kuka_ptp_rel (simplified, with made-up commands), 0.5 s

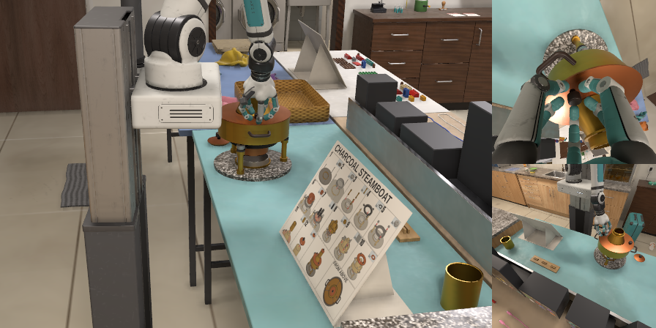R joints -56 34 125 73 12 -108, 292 432 217, 0 35 -94, -5 93 35, 37, tips 0 -26 146, 24 -7 146, 15 22 147, -16 22 147, -25 -7 146. Torso joints 860. Base. Camera 136 -1436 847, 6 92 -39, 100 -6 2

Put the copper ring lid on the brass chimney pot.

PTP_REL {A1 0.47, A2 -5.60, A3 1.29, A4 -16.93, A5 2.26, A6 16.46}
GRIP(57.7)
SET_thumb({thumb_x 0.0, thumb_y -7.1, thumb_z 0.0})
SET_index({index_x 7.4, index_y -2.6, index_z 0.1})
SET_middle({middle_x 3.2, middle_y 5.3, middle_z 0.2})
SET_ring({ring_x -5.0, ring_y 5.4, ring_z 0.3})
SET_little({little_x -7.5, little_y -1.9, little_z -0.5})
